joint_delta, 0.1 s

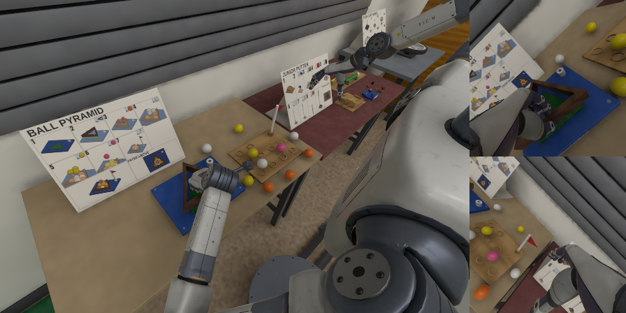R joints 18 139 -55 129 -35 9 150, 338 -487 258, 0 0 -100, 100 0 0, 96, tips 15 -12 123, 21 106 124, 4 106 125, -13 107 122, -28 104 102. L joints 33 32 -57 118 21 -80 46, 473 63 66, -2 0 -100, -95 32 2, 6, tips 17 -38 124, 22 -60 123, 4 -58 121, -10 -40 66, -21 -39 60. Torso joints 724. Base. Camera 189 355 691, 37 -56 -74, -80 -60 6

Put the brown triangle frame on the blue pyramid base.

L494496500489497505505494t501477490i499512495m500510495r500501500l500500500 B500500500
